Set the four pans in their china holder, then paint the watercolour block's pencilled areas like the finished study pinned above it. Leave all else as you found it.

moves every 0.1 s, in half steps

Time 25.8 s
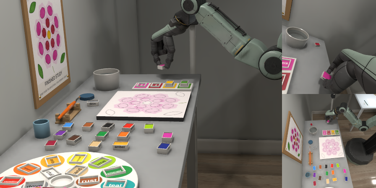C517 R517591647497600503428496570008t519536648i521575650m509552578r487550569e607583594

hold
Rm500502498r500502499
R498490494500498500500
R491474484500494500500
R474474463500482500500
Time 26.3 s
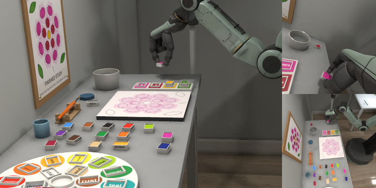C517 R515587644497600503426495567009t519536648i521575650m509554575r487552568e606582595

R457490436500468500500
R446500417498458498500
R442500413498452500500
R444504415500452502500
R448514419500458500500
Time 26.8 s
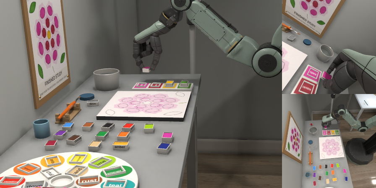C517 R501588622497600502405496532009t519536648i521575650m509554575r487552568e600580591

R459524436500468500500
R478534465498484502500
R493530488498494502500
R500514498
hold
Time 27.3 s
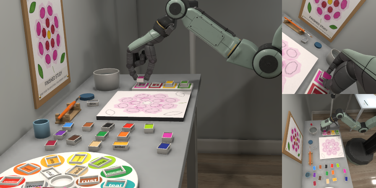C517 R496594615496600501402496521009t519537648i521575650m509554575r487552568e600580589

hold
R500504502
R500508504500502500500
R500510504
R500510502
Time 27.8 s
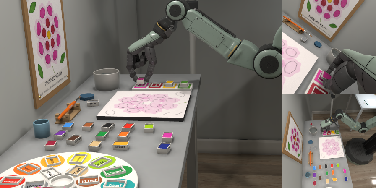C517 R496595616496600501402496522009t519537648i521575650m509554575r487552568e600581589

R500510500
R502510500
R502508500
R500508500
hold
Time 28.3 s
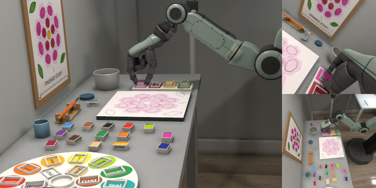C517 R496598616496600501402496522009t520537648i521575650m509554575r487552568e601581588

hold
R500500500
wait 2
Rt500505499i501495499
Rt500501500i500499500
Rt500499500i500501500
hold
Rt500499500i500501500
Rt500499500
Rt500498500i499502500
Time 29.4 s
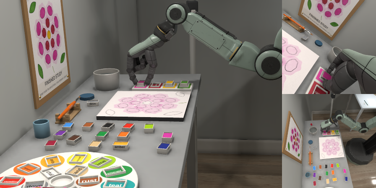C517 R496598616496600501402496522012t519534648i521578650m509554575r487552568e601581588

Ri500501500
Rt501498500
hold
R498490502t501496500i500502500
R498470504t500493500i499505500m500499505r500498504
R491452522498496496500t500495500i499505500m500499507r500499506
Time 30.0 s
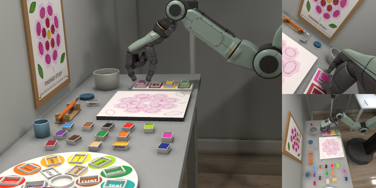C517 R496593616496600501402496521020t520528648i520582650m509554578r487551570e600580589

R479448553498486490500i499504500m500500507r500499506
R468454576497480488500m500500504r500499506
R462472582497478488500m499500503r500498505
R460486578498478490500m499500503r500498504
R451492569502478498500
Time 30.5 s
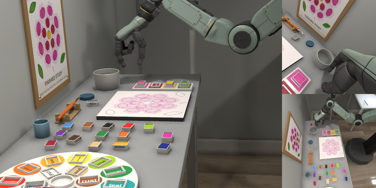C517 R487585636507600499400507502023t520527648i520585650m508553585r487548579e584563604

R443496559506478504500m500500503
R437500553510480507500r500500501
R437504553513482513500m500500502
R439508555515484517500m500500502
R446514549515486515500
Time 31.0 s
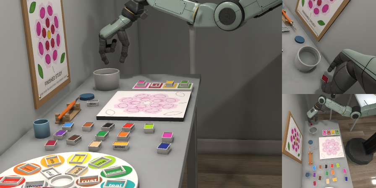C517 R470586652498600509401499484023t520527648i520585650m508553588r487548580e575545614

R460520538511490511500m500500502
R475520523506496508500
hold
R496502500
hold
